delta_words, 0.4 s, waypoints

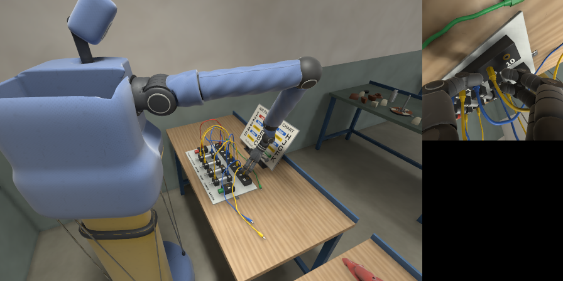R 187 926 993, -52 84 -16, -23 -32 -92, 32, tips 0 -30 160, 15 25 160, -15 25 160. Base. Camera 1847, -1 57 82, 100 2 0

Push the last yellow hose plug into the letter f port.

R right 31 up 151 near 11 tipaway 5 tipright 17 close 3t500502500i500500500m500500500 B500500500
